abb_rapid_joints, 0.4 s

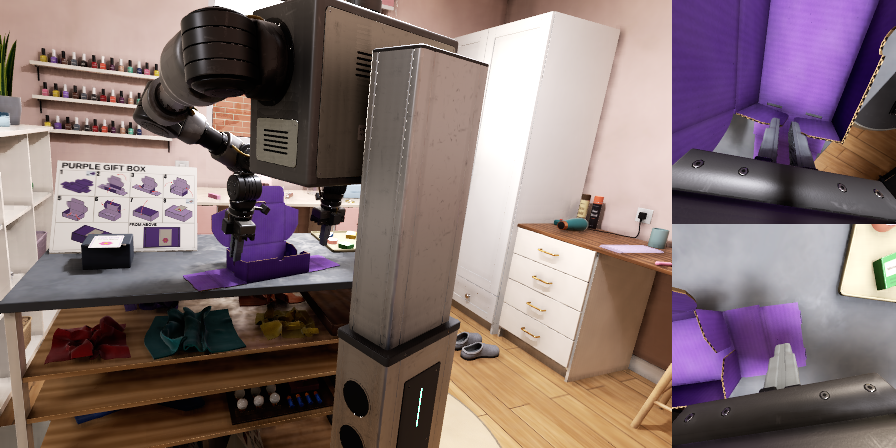R joints 76 44 -112 107 -57 -25 -32, 456 -275 873, 14 -1 -99, 1 -100 1, 0. L joints 79 -2 -117 88 -64 -21 86, 476 41 865, 20 -1 -98, -98 8 -20, 14. Torso joints 850. Base. Camera -510 582 1238, 71 -67 -23, -67 -74 9
T_ROB_R: MoveAbsJ [75.7,44.4,-111.6,107.2,-56.6,-25.0,-32.5], vmax, fine, tool0;
T_ROB_R: g_MoveTo 0.0;
T_ROB_L: MoveAbsJ [79.1,-2.2,-117.0,87.7,-64.0,-21.3,85.6], vmax, fine, tool0;
T_ROB_L: g_MoveTo 14.3;
Set_torso [849.6];
Set_base [0.0,0.0,0.0];

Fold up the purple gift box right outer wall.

T_ROB_R: MoveAbsJ [73.8,44.8,-112.9,92.8,-56.6,-10.1,-45.9], vmax, fine, tool0;
T_ROB_R: g_MoveTo 0.1;
T_ROB_L: MoveAbsJ [78.5,-2.1,-117.3,86.5,-63.3,-20.8,84.4], vmax, fine, tool0;
T_ROB_L: g_MoveTo 15.7;
